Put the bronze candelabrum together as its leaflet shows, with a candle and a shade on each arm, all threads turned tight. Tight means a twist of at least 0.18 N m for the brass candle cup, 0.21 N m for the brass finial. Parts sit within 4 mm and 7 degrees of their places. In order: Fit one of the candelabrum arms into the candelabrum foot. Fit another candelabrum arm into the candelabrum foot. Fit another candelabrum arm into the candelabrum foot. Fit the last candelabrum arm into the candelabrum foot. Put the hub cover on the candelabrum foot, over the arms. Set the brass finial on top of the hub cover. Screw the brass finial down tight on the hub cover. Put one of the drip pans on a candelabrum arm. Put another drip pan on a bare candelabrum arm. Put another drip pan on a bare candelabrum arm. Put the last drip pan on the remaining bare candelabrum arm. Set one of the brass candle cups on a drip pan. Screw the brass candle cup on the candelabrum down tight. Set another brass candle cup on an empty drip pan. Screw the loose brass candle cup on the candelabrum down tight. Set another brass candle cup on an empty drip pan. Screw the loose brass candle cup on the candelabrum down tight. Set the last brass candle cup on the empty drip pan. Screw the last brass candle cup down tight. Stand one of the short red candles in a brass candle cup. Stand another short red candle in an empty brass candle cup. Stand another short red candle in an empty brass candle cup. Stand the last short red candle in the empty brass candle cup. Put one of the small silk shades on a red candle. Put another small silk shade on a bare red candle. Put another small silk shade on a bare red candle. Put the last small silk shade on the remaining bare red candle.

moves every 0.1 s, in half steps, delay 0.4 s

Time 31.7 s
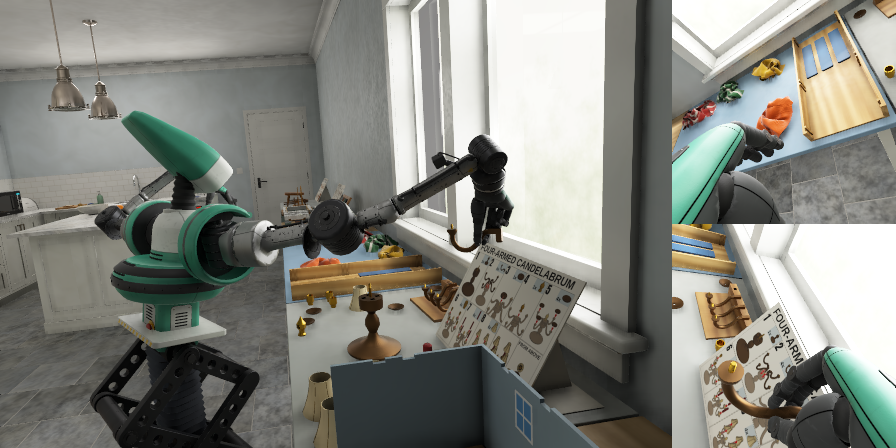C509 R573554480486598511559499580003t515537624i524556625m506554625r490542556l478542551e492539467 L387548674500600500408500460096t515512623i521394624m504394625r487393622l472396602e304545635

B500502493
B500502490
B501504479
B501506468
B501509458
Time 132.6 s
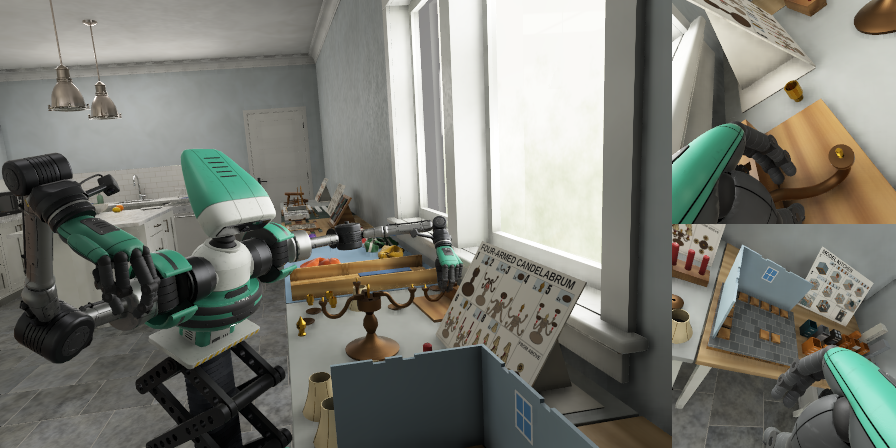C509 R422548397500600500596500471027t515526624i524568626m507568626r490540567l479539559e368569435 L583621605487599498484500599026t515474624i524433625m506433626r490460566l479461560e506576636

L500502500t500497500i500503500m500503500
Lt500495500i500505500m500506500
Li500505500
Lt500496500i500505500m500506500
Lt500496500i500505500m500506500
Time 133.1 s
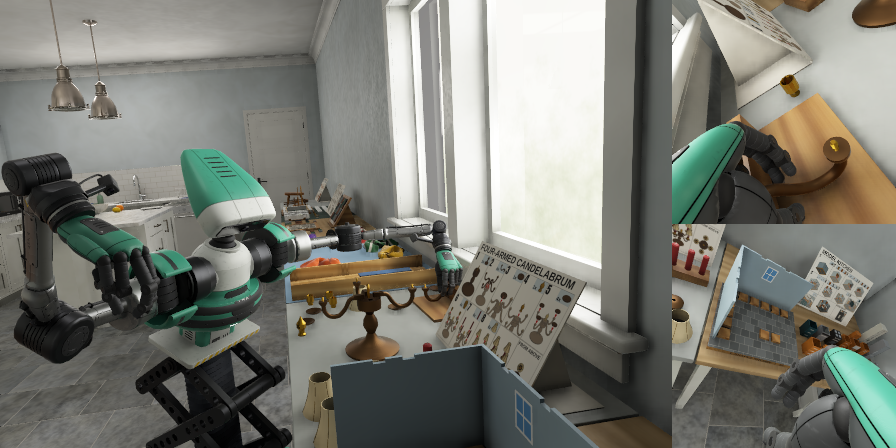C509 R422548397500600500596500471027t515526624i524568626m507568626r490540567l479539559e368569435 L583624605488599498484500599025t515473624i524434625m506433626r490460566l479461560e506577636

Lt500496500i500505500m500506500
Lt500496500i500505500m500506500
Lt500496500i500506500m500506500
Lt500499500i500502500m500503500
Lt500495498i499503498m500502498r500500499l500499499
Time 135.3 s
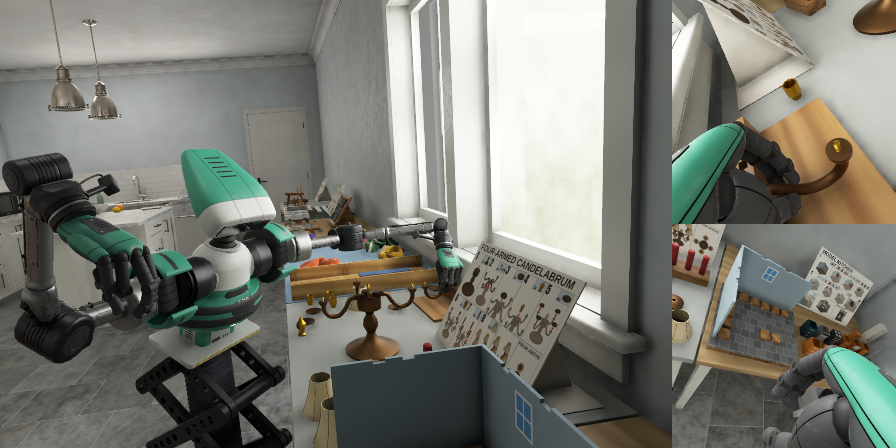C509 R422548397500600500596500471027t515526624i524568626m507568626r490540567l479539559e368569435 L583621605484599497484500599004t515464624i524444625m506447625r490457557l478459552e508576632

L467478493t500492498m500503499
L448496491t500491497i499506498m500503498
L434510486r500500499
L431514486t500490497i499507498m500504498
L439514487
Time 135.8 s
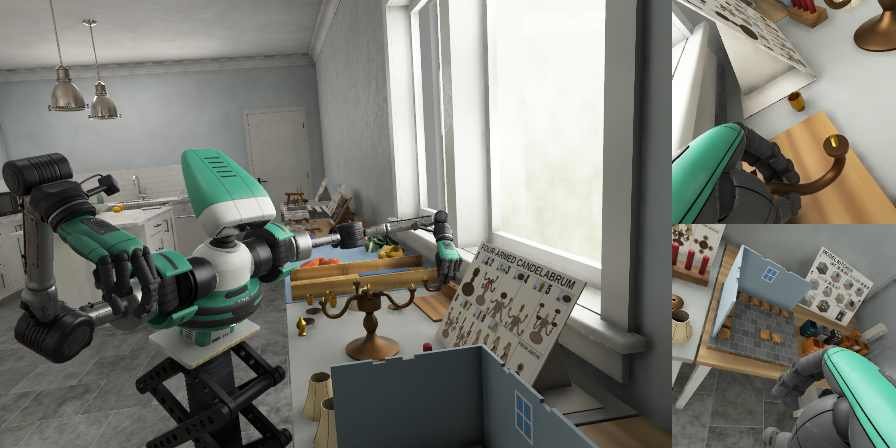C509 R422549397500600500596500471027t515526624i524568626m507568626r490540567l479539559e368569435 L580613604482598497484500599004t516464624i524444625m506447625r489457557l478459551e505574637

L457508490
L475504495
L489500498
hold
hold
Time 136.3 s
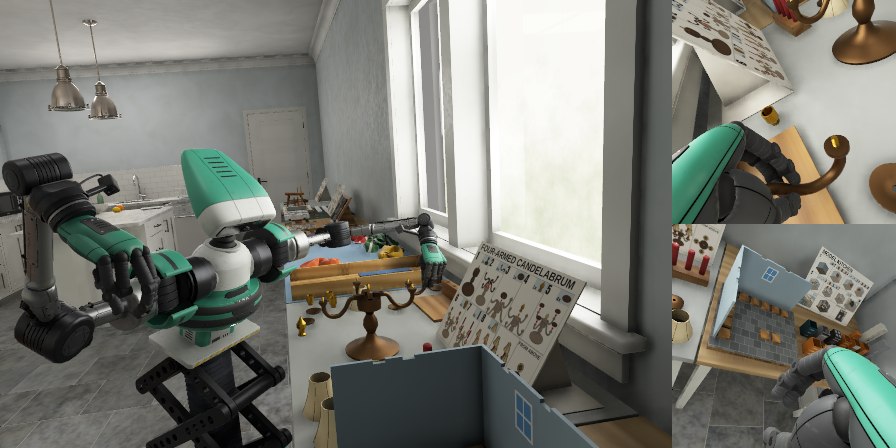C509 R422548397500600500596500471027t515526624i524568626m507568626r490540567l479539559e368569435 L565616601483598497484500599003t515464624i524445626m506447625r490457556l478459551e493576652

hold
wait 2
R497490502 L498488501
R495476503e502480503 L498474501e499480498
R495462503e499464506 L498460501499500498500e497464499
R495448503499500498500e502452506 L498448501e498456497
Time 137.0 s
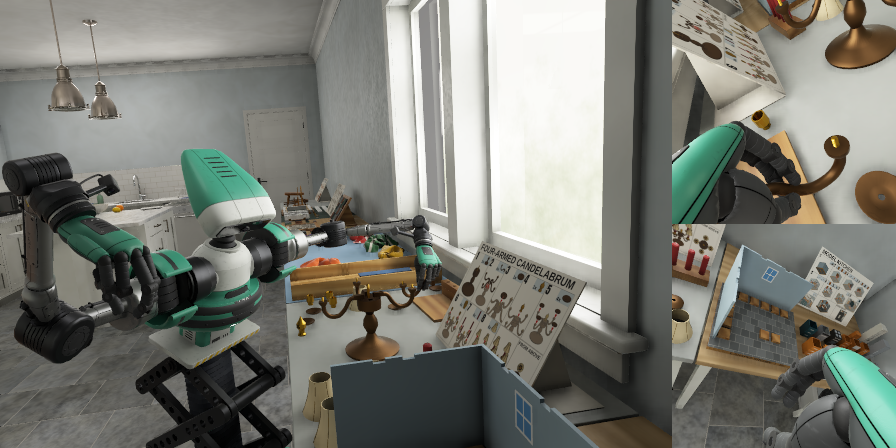C509 R422548397500600500596500471027t515526624i524568626m507568626r490540567l479539559e368569435 L563616601482598497484500599003t515464624i524445626m506447625r490457556l478459551e493576653

R497450502e508454504 L497450502e500464493
R500456500e506456506 L500454500e499466496
R502464499e502462506 L500462500e499468496
R499470498e501468504 L500466500m500503499e498470494
R498464501e502464506 L500464500e498468494
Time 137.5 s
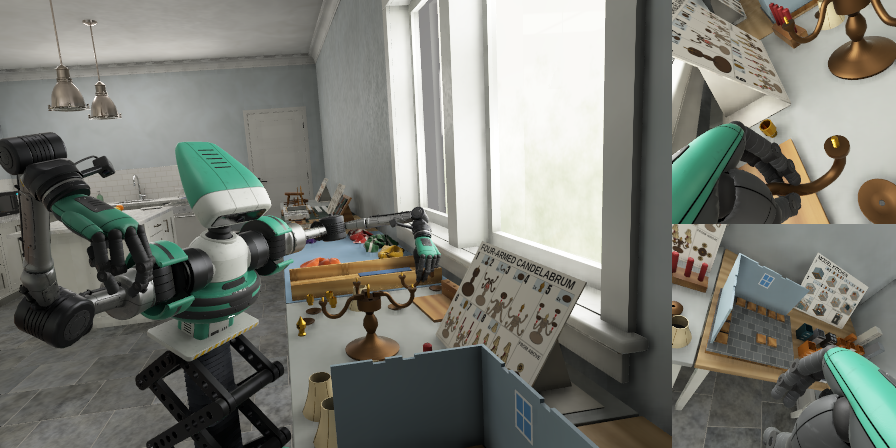C509 R421538398501600500596499471027t515526624i524568626m507568626r490540567l479539559e369560436 L563606601483598496484501599003t515464624i524445626m506447625r490457556l478459551e492568652

R498462501e500460507 L499462498e498466494
R500464500e500460507 L498462501e498466494
R500458500e502456506 L500458500e497462492
R502456499e503452508 L500456500e499462491
R499456498e501452509 L499454498e501464490
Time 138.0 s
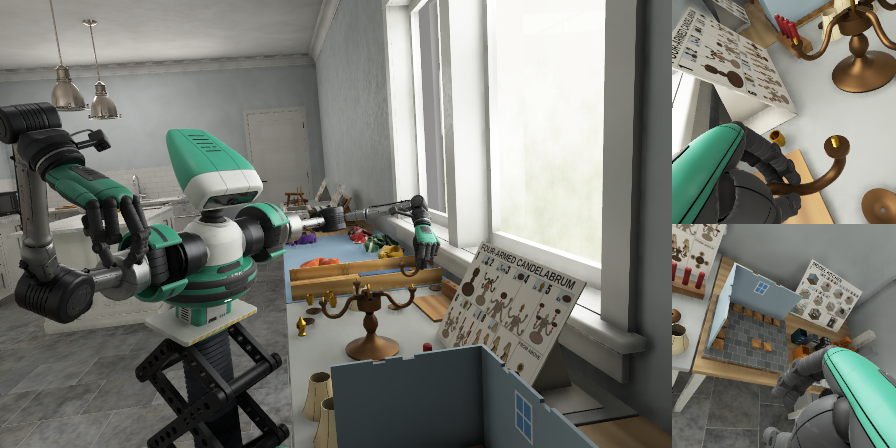C509 R421529398501600500596499471027t515526624i524568626m507568626r490540567l479539559e370550437 L563596601483598496484501599003t515464624i524445626m506447625r490457556l478459551e492560651

R502458499e500452507 L500456500e499464491
R502462499e502458506 L500460500e501466490
R502464499e504458507 L500462500e500470488
R502460499e504456507 L502460499e500468486
R502464499e500458507 L500464500e500470486
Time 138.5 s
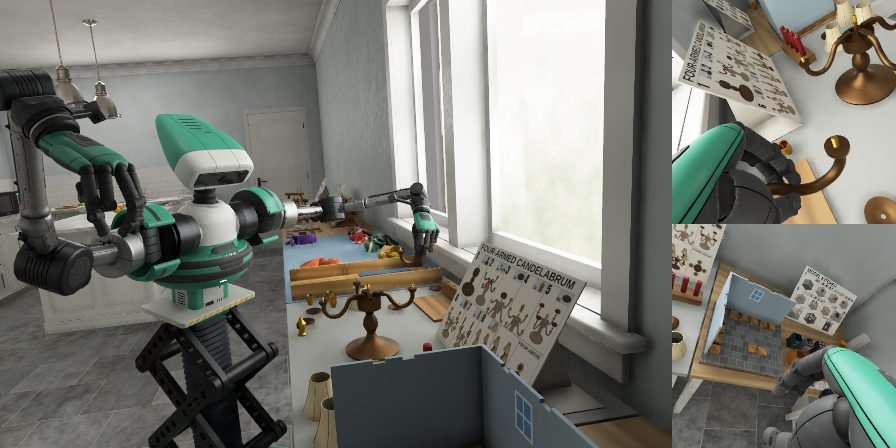C509 R422517398501600500596499471027t515526624i524568626m507568626r490540567l479539559e370538439 L563585601483598496484501599003t515464624i524445626m506447625r490457556l478459551e492550649

R502476499499500503500e499468506 L500474500e500480486
R502490499 L500490500501500502500e501496487
Le502508492
hold
hold
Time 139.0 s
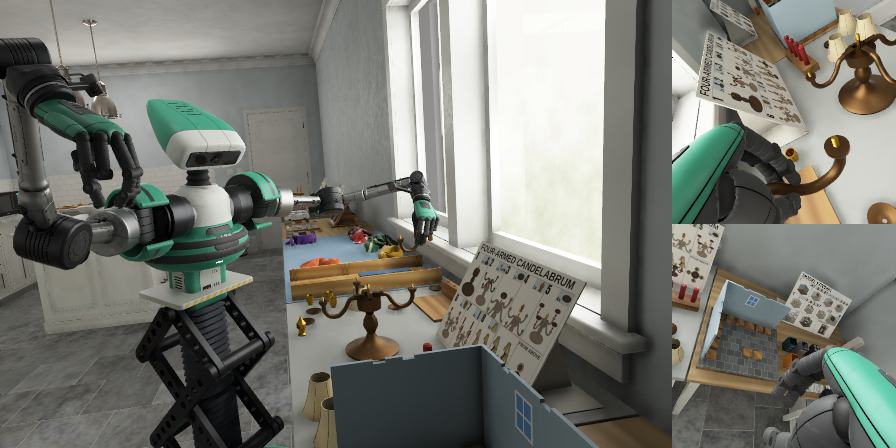C509 R422508397500600500596500471027t515526624i524568626m507568626r490540567l479539559e370527441 L563576601483598496484501599003t515464624i524445626m506447625r490457556l478459551e491543646

R498496501
hold
L492496488500494500500
L483498470500486500500
L472500449498476501500
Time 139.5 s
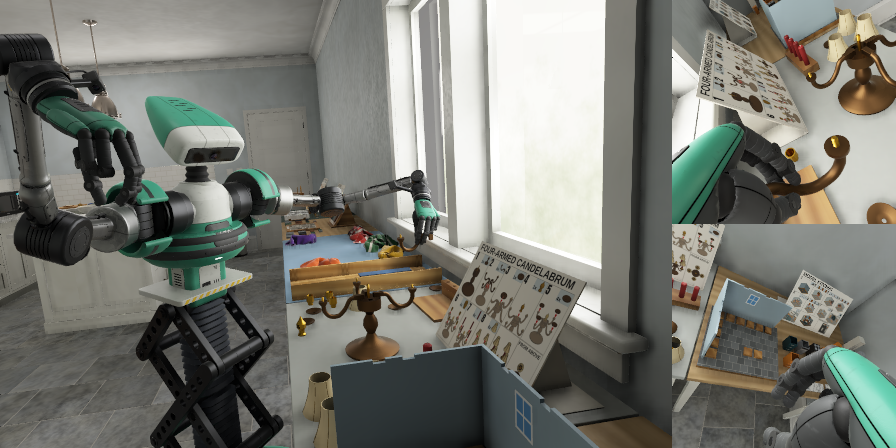C509 R423509397499600500596501471027t515526624i524568626m507568626r490540567l479539559e371527441 L563577601482598497484500599003t515464624i524445626m506447625r490457556l478459551e492544645

L463500433498468501500
R497498499 L457500423497462502500
L453500421496460501500
L453502421496460501500
L455502420496460501500
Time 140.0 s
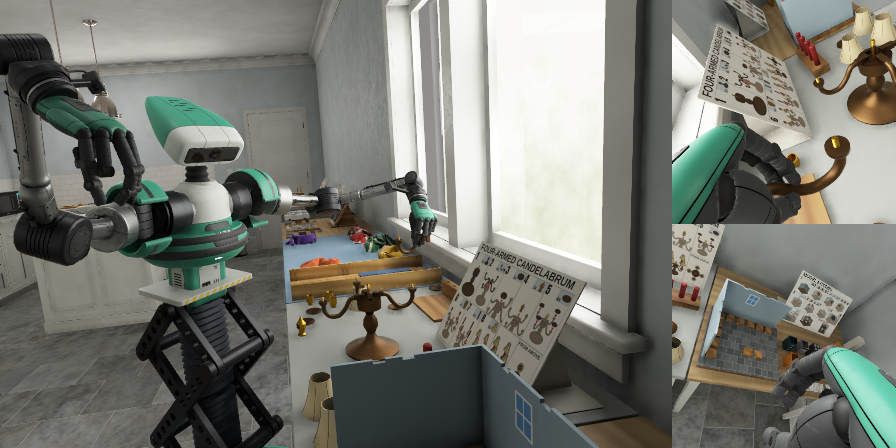C509 R423509397499600500596501471027t515526624i524568626m507568626r490540567l479539559e371527441 L558577591482598494469500595003t515464624i524445626m506447625r490457556l478459551e487544651

L456502419496460501500
L455502420496460501500
L453502418496460501500
L453500418496460501500e518514476
L455502420498460501500
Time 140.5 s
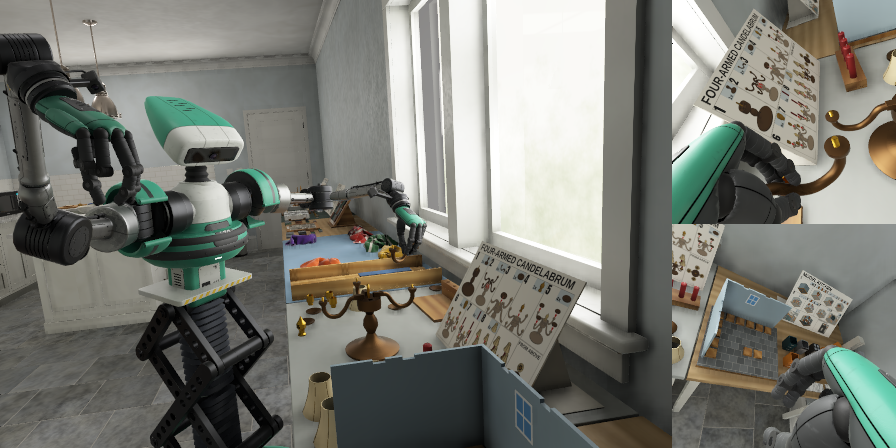C509 R422509397499600500596501471027t515526624i524568626m507568626r490540567l479539559e371527441 L547578570485598486437502578003t515464624i524445626m506447625r490457556l478459551e483541657

L455502420498460501500
L455502420497460499500
L456500419496458498500
L459500424497460499500
L461502430497464499500
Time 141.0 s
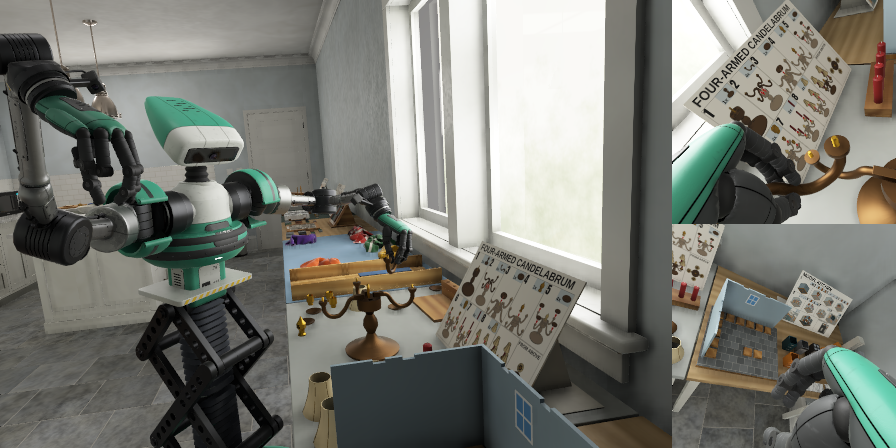C509 R422509397499600500596501471027t515526624i524568626m507568626r490540567l479539559e371527441 L536579549491598480414503551003t515464624i524445626m506447625r490457556l478459551e487547650

L466502441497464499500
L471500452496462498500
L475502459497464499500
L475504459499466498500
L475508454499474498500
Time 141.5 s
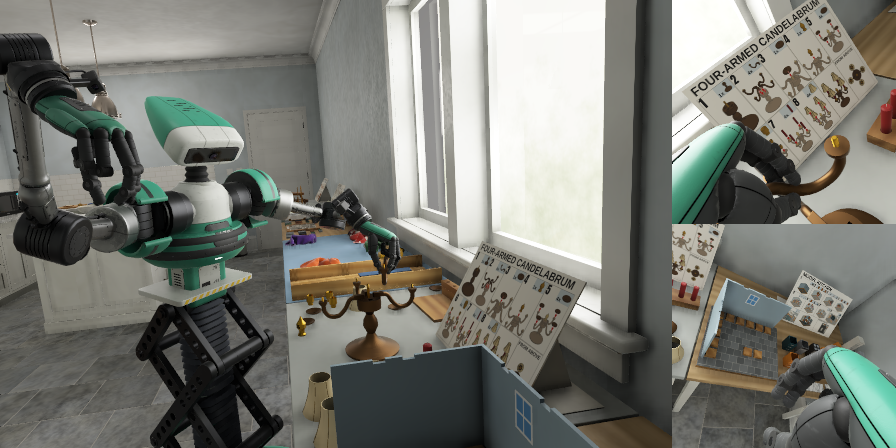C509 R422509397499600500596501471027t515526624i524568626m507568626r490540567l479539559e371527441 L526580530500597475402505519003t515464624i524445626m506447625r490457556l478459551e495558629

L472516449499484498500e499512433
L478522459500490500500t501490497i498507497m500502499
L487524480500490500500
L494532494500490500500
L498540501499490498500
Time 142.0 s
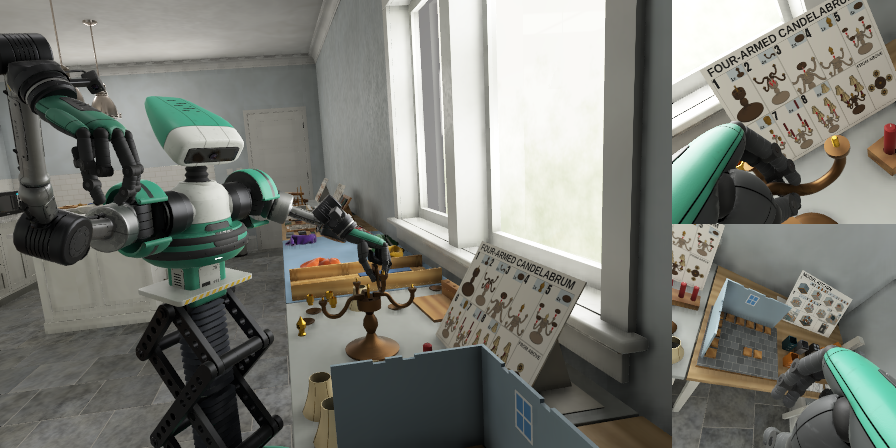C509 R422509397499600500596501471027t515526624i524568626m507568626r490540567l479539559e371527441 L520583518508596475400506493003t515464624i524445626m506447625r490457556l478459551e496563610

L500538500
L498534501
L500520500
hold
hold
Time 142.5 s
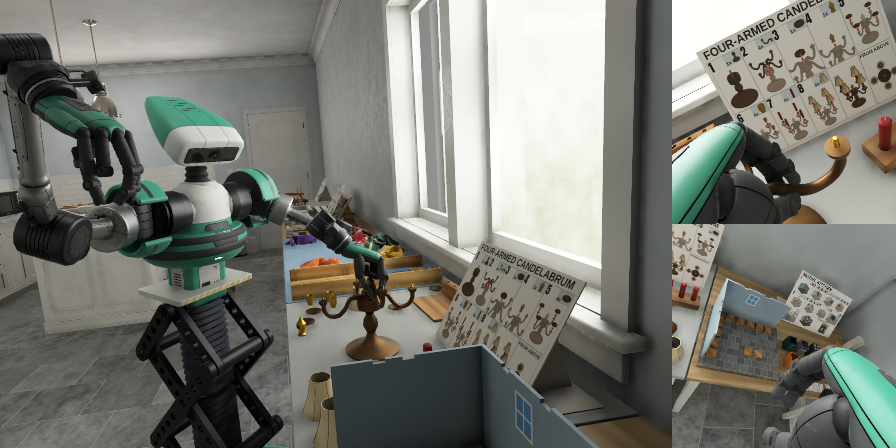C509 R422509397499600500596501471027t515526624i524568626m507568626r490540567l479539559e371527441 L518591515511596476401507485003t515464624i524445625m506447625r490457556l478459551e494567606

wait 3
L498496501
hold
hold
L500498500
hold
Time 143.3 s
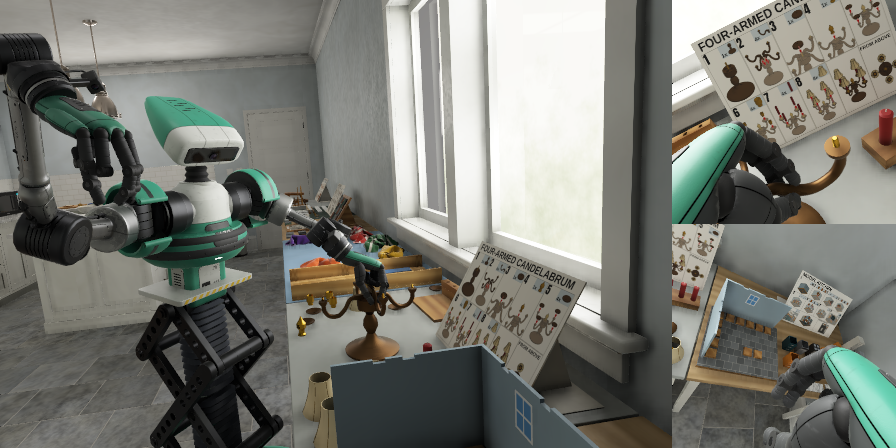C509 R422509397499600500596501471027t515526624i524568626m507568626r490540567l479539559e371527441 L518594515511596475401507485003t515464624i524445625m506447625r490457556l478459551e494568607

hold
L499500503497500499500
L498502504496502498500
L498506504
L499506503498502497500
L499504503
L499502503
hold
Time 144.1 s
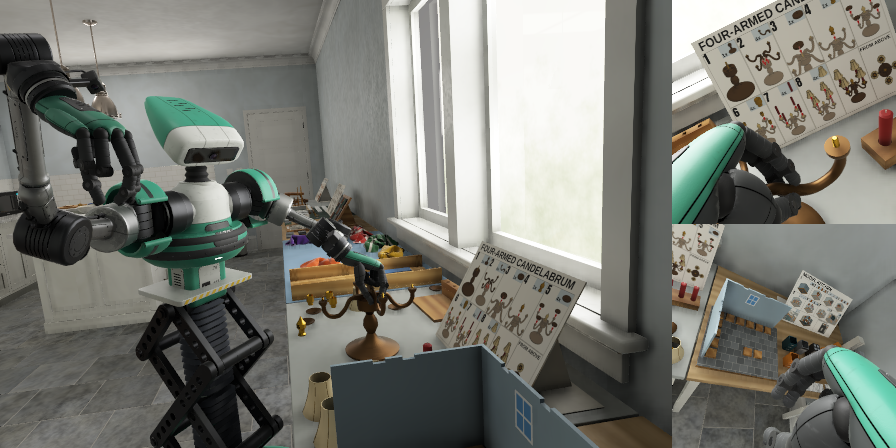C509 R422509397499600500596501471027t515526624i524568626m507568626r490540567l479539559e371527441 L518595515511596474401508485003t515464624i524445625m506447625r490457556l478459551e493568608

hold
L500500500
L500502500
L500504500
L500504500
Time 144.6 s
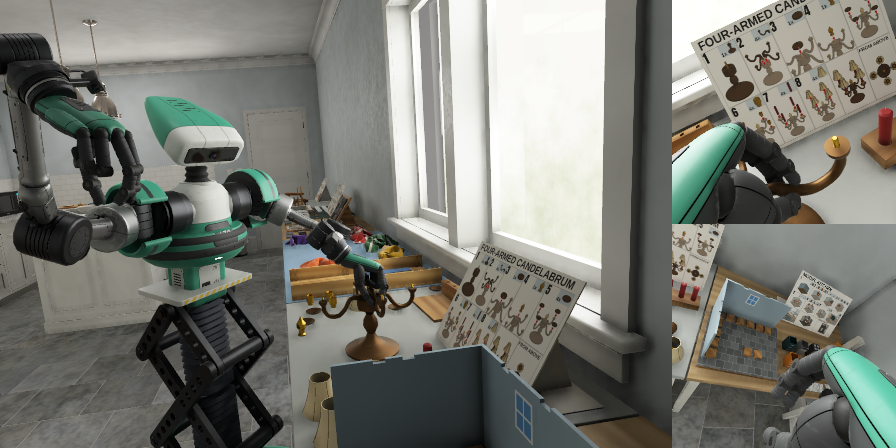C509 R422509397499600500596501471027t515526624i524568626m507568626r490540567l479539559e371527441 L518596515512596473401509486003t515464624i524445625m506447625r490457556l478459551e493569609

L498504501
L498504501
L500504500
L500504500
hold
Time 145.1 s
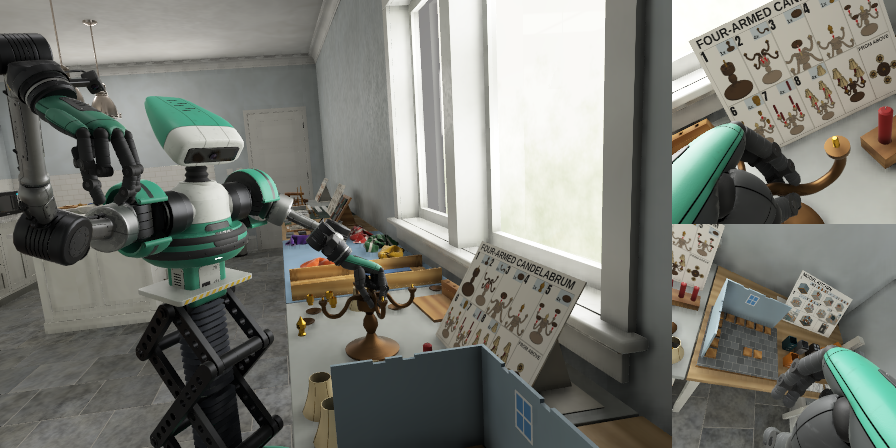C509 R422509397499600500596501471027t515526624i524568626m507568626r490540567l479539559e371527441 L518597515512596473401509486003t515464624i524445625m506447625r490457556l478459551e493569609

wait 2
L498502501
L499506503e503496505
L499508503
L501508502
L499510503
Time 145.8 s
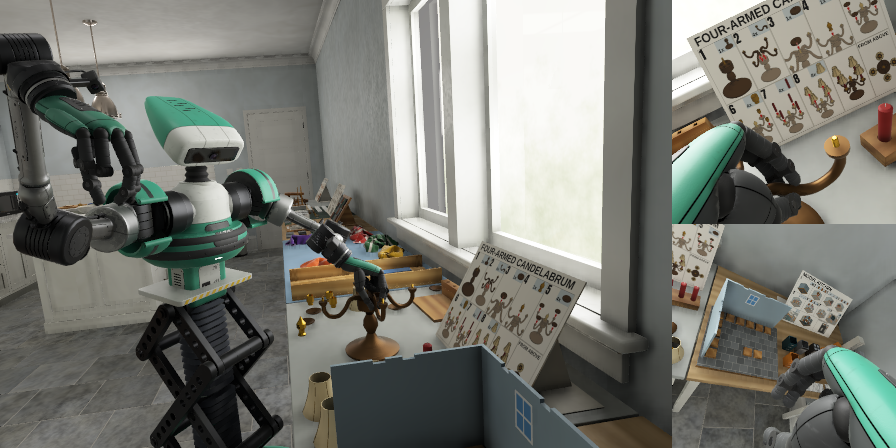C509 R422509397499600500596501471027t515526624i524568626m507568626r490540567l479539559e371527441 L518598515512596473401509486003t515464624i524445625m506447625r490457556l478459551e492570609

L499510503
L499506503
hold
hold
hold
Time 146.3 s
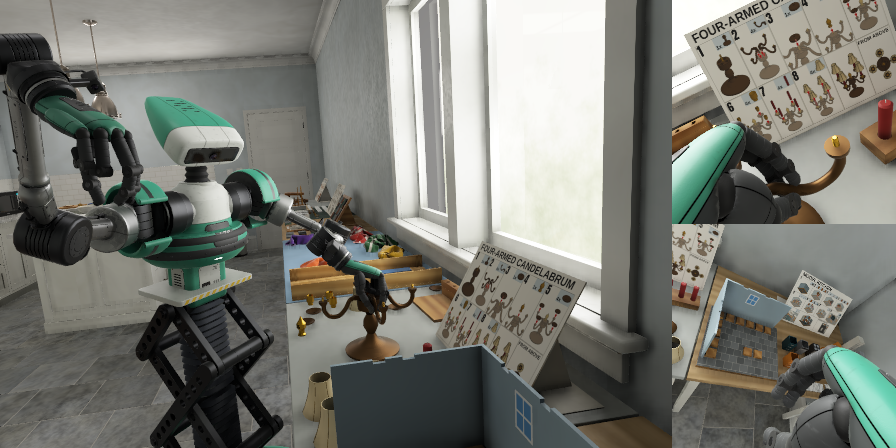C509 R422509397499600500596501471027t515526624i524568626m507568626r490540567l479539559e371527441 L518601515512596473401509486003t516464624i524445625m506447625r490457556l478459551e493570610

hold
hold
hold
hold
hold
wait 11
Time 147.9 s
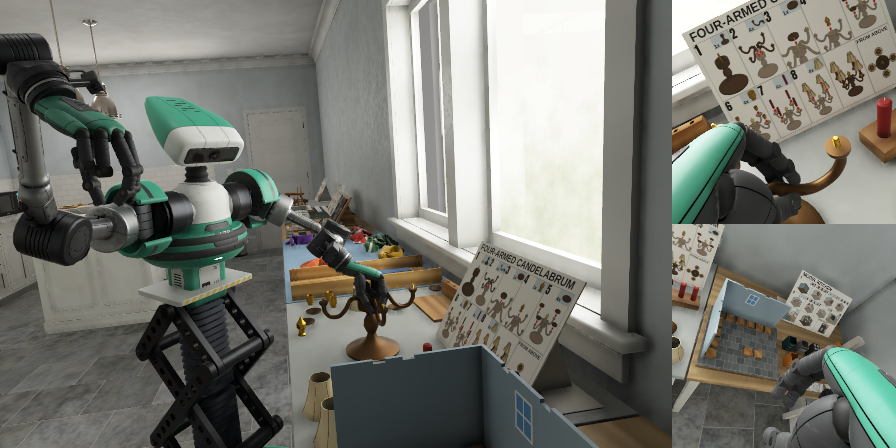C509 R422509397499600500596501471027t515526624i524568626m507568626r490540567l479539559e371527441 L518601515512596473401509486003t516464624i524445625m506447625r490457556l478459551e493570610

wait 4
Rt500497501i499504501m499497498
Rt500486502i497516502m498485487
Rt500473501i495526501m499476469
Rt501471498i496531497m500483462
Rt500476497i494521496m501493470
Rm501498484
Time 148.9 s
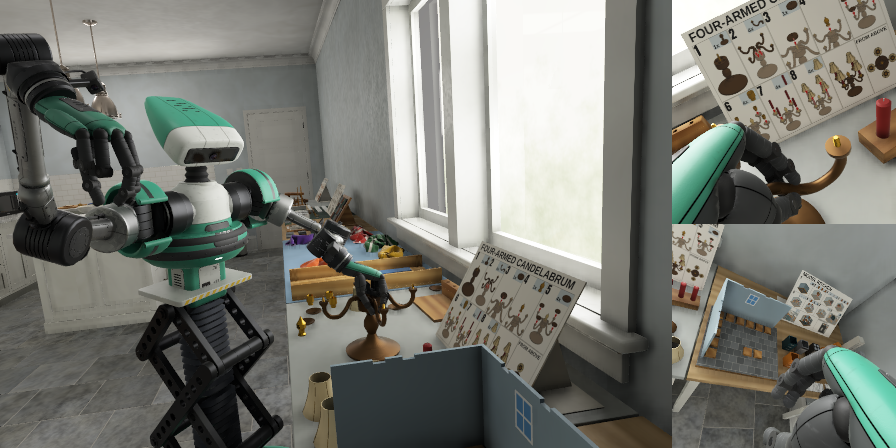C509 R422509397499600500596501471029t515524625i524571626m506565624r490540567l479539559e371527441 L518601515512596473401509487003t516464624i524444625m506447625r490457556l478459551e493570609

Rm501498493 Lt499490496
Rm500500495
Rm500501496
hold
Rt501502501i500498501 Lt500491497
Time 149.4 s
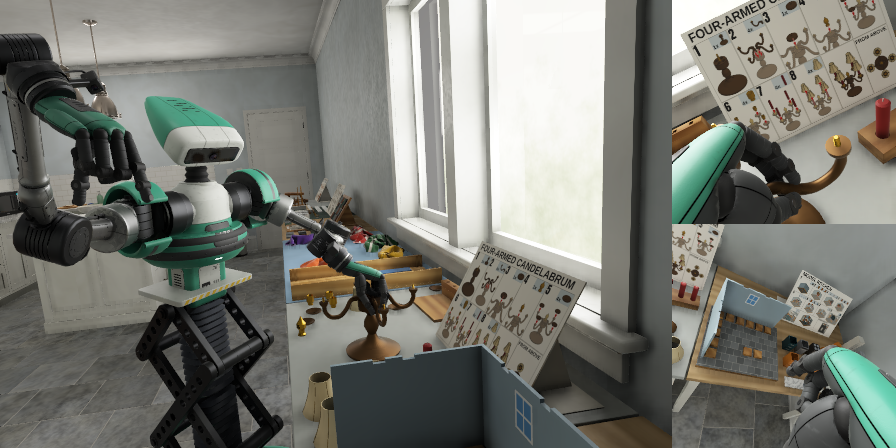C509 R422509396499600500596501471070t515489623i516605624m506543579r490540567l479539559e371527441 L518601514512596473401509487003t516464624i524444625m506447625r490457556l478459551e493570609

L497502509t500496499i499504499m500501500
Lt500501500i500501500m500499500
Rt500501500 Lt500501500i500499500
Lt500502500i500499500m500498500
Lt500502500i499498499m500497500
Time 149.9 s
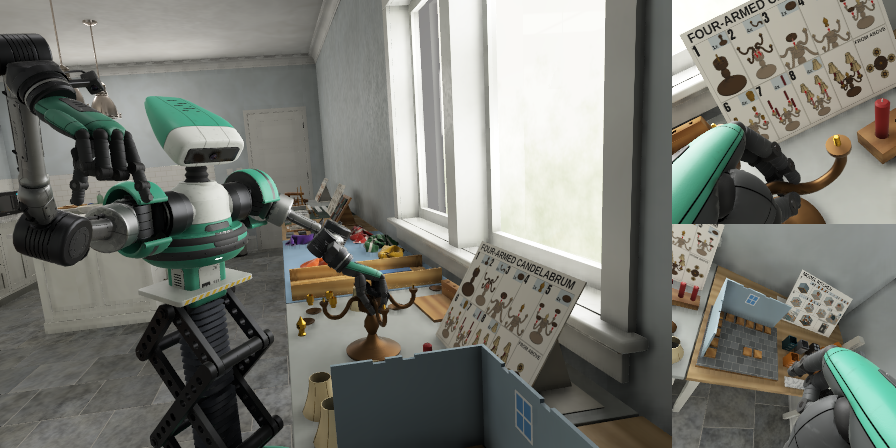C509 R422509396499600500596501471070t515489623i515604624m506544575r490540567l479539559e371527441 L518601514512596473401509487003t516463624i525444626m506447626r490457556l478459551e493570609

Lt500503500i499497499m500496500
Lt500509500i500490499m500488499r500502503l500502504
Lt500507500i500492500m500489500r500502506l499501504
Lr500500505l499501504
Lr501500503l498501507
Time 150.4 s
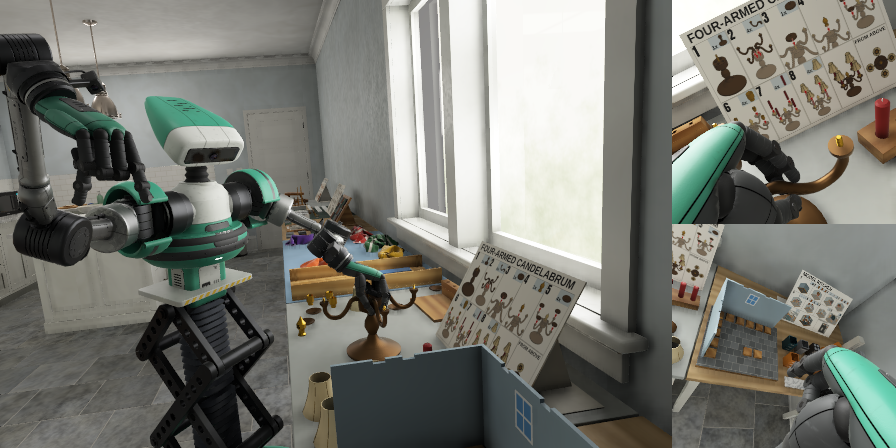C509 R422509396499600500596501471068t515490623i515604624m506544575r490540567l479539559e371527441 L518601514512596474401509487010t515467624i524440625m506443625r490457556l479458551e493570609

Lr501500503l498502507
Lr500500503l498501506
Lr500500503l498500505
hold
Lr500501501
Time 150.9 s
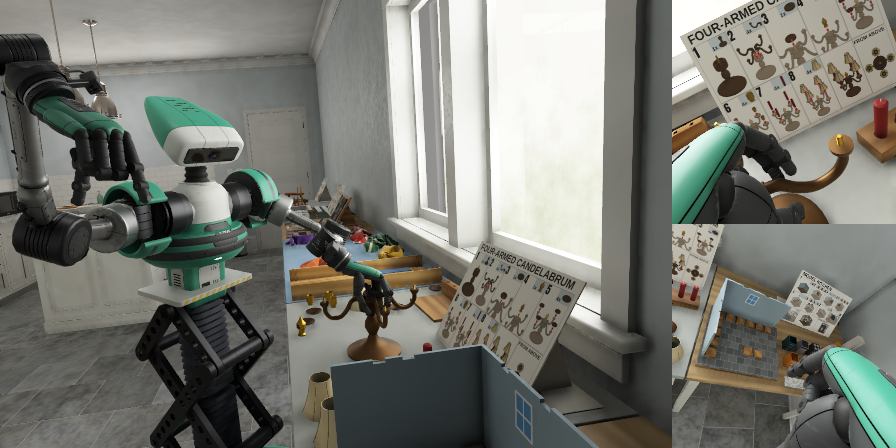C509 R422509396499600500596501471068t515490624i515604624m506544575r490540567l479539559e371527441 L518600514512596474401509487026t515474624i524433625m506433625r491459563l479461559e493570608

Lr500501501
Ll498500501
hold
Ll498500500
hold
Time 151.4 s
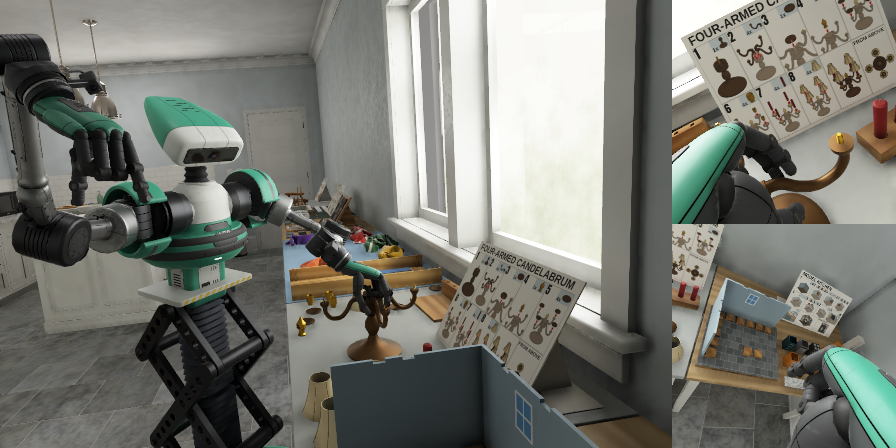C509 R422509396499600500596501471068t515491624i515604624m506544575r490540567l479539559e371527441 L518600514512596475401509487026t515474624i524433625m506433625r491459566l479462563e493570608

Ll498499499
Rt500502501i500498501
R508504512500498500500t500500501i500499500e493504500 L499498517l497500499
R519518518500496500500t500501500i500499500e481512500 L499484517l497500498
R534536526499494498500e467520500 L501468516
R548552533499492498500t500501500e465528501 L500456514
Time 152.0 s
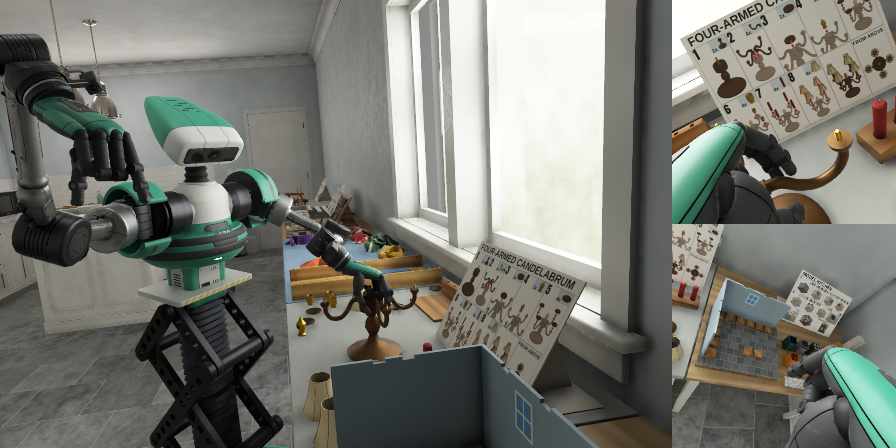C509 R422509396499600500596501471068t515490624i515603624m506544575r490540567l479539559e371527441 L518600513512596475401509487026t515474624i524433625m506433625r491460566l480461562e493569608

R557566539500492500500t500501500i500502499 L499452513497500499500l498500498
R565574541502490499500t500502501i500504499 L498450508l499500499
R570580540501490497500t500504501i500503499 L502456511r499500500l501501500
R572582537501490497500t500508501i500498500m500500498r500500498l500500499 L505464518500502500500
R570582538500490500500t500502500i499500500m500500499r500500499l500500501 L506468532503508501500
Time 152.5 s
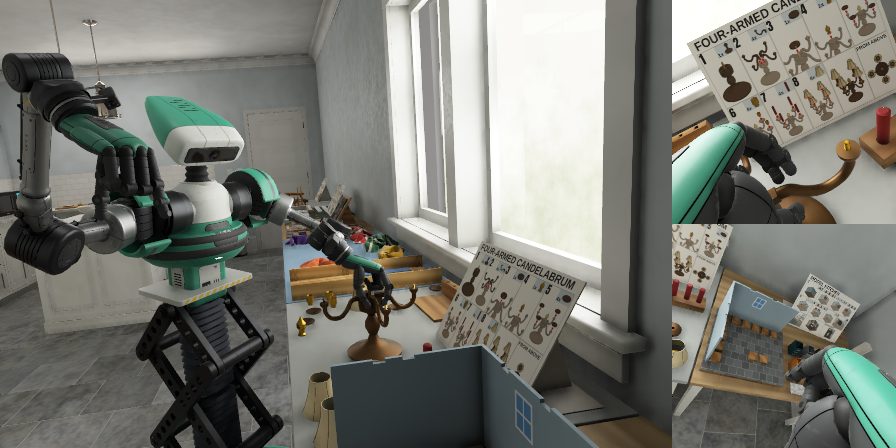C509 R431518402500600500597500476064t515492624i516598626m506544575r490540567l479539559e365533441 L518594516512596474401509486026t515474624i524433625m506433625r491460567l478460560e494567609

R570580540500488500500t499500500i500498500l500500501 L507468543504516502500
R571578542501488497500t500504501i500494501m500500499r500500499l500500499 L509466561507524503500
R571578542501490497500t500499500i500499500m500500501r500500501l501500500 L513458578509528503500e500456595
R570580540499490498500t500503500i500499500m500499500r500500499l500500499 L515450588509530503500
R569580539499490498500t500498499i500502499m500500501r500500501l500500501 L515446593508532502500
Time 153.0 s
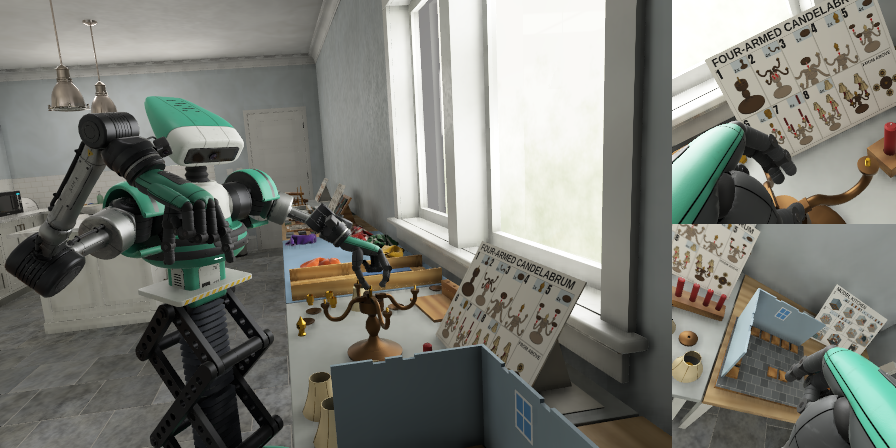C509 R448539412500600500599500485059t515497625i515599626m506544573r490540565l479539559e366543442 L519584521511596474401509491026t515474624i524433625m506433625r490460566l478461560e496563615

R570582540500488500500t500501499i500498499 L515448596510532501500
R570580540500488500500t500498500i500501500 L517446594510532501500
R570580540499490498500t500505501i500495501m500500499r500500499l500500499 L517448594510532501500
R569580539499490498500t500502500i500497500m500500501r499500500l501500500 L515448596510532501500
R569580539499490498500t500501499i500498499m500500501r500500501 L515446596510532501500
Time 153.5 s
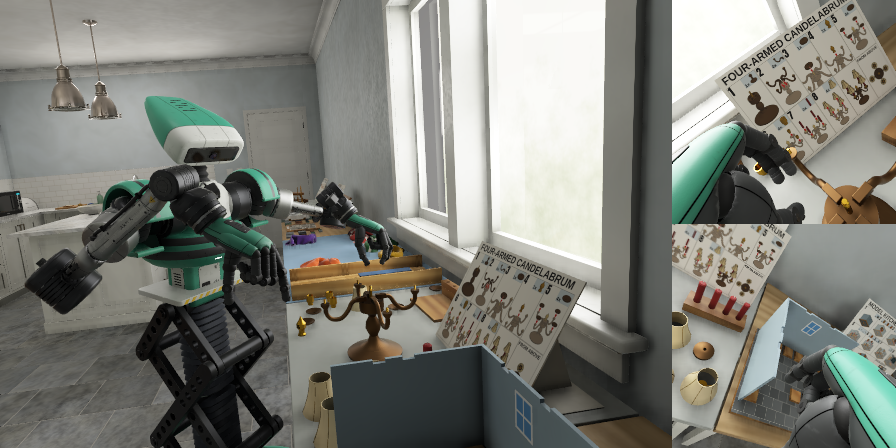C509 R467560422501600500600499494056t515499625i515595626m506543574r490540566l479539559e373552444 L522572542503598479402507517026t515474624i524433625m506433625r490460566l478461560e492550641

R569580539499490498500t500500499i500499499r500500501 L515446596510532501500
R570580540501490497500t500502499i500498498 L515446596509532499500
R569580539500490500500t500503500i500498500 L515446596509532499500e423434546
R566576538500488500500t500507500i500493500m500500498r500500498l500500499 L515446593509530496500
R564570535499488498500t500501499i500498496m500500499r500500499l499500500 L514450591509530496500
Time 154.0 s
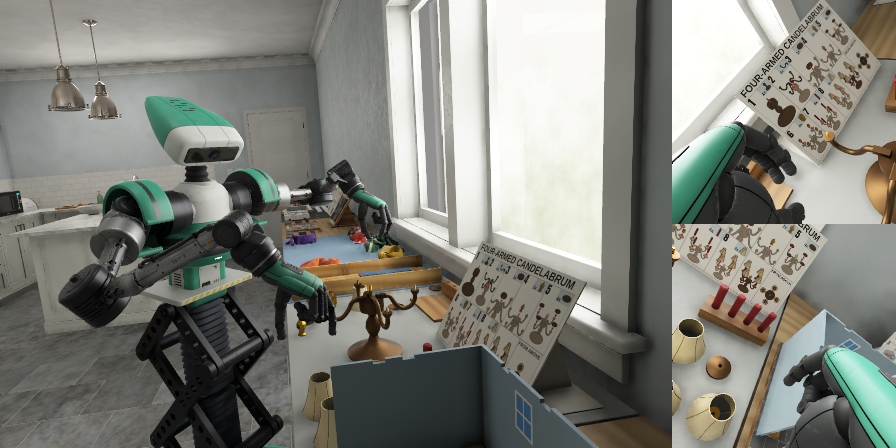C509 R485581433501600500600499504052t515501625i515591626m506544575r490540566l479539560e385561449 L525558567498599488411504545026t515474624i524433625m506433625r490460566l478461560e475529665

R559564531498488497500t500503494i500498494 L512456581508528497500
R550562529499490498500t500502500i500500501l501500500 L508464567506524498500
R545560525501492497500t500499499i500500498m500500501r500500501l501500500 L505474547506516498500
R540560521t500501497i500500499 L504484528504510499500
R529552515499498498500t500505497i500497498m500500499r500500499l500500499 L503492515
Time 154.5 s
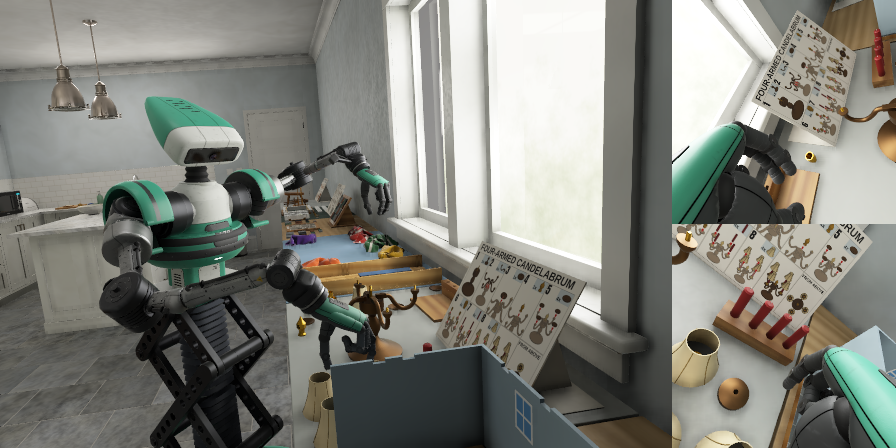C509 R502601443501600500599499515044t515506624i515585622m506544574r490540565l478539559e399567457 L529545591499600497427501568026t515474624i524433625m506433625r490460566l478461560e458517673

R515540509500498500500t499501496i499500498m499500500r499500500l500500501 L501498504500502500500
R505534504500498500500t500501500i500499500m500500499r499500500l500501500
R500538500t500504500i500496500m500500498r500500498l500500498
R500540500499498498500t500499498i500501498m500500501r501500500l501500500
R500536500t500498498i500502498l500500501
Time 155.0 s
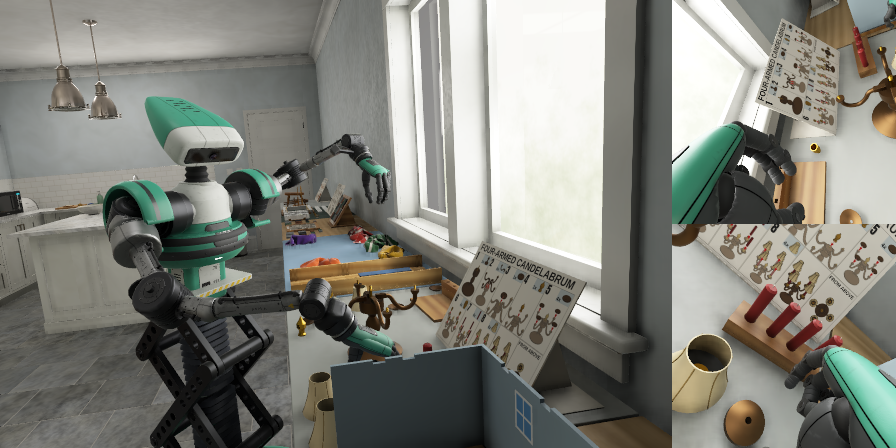C509 R513616449502600500598498520039t515510620i515584620m506544574r490540565l479539559e408569463 L530540601500600500434500576026t515474624i524433625m506433625r490460566l478461560e456517674

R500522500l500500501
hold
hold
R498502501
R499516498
